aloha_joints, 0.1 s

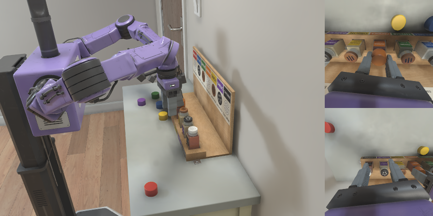R joints 134 48 57 111 -32 -99 73, 452 -191 172, 0 1 -100, -18 98 1, 54. L joints 110 14 73 89 -55 -88 89, 521 -19 107, 20 -3 -98, 16 99 0, 39. Torso joints 763. Base. Camera 341 -1088 660, 9 88 -47, 99 -13 -7
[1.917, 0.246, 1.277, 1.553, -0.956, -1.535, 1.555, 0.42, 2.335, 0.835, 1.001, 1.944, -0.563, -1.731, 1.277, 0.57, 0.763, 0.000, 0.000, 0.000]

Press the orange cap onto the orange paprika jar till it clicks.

[1.936, 0.245, 1.277, 1.555, -0.927, -1.547, 1.556, 0.00, 2.340, 0.836, 1.002, 1.947, -0.560, -1.733, 1.280, 0.57, 0.762, 0.000, 0.000, 0.000]
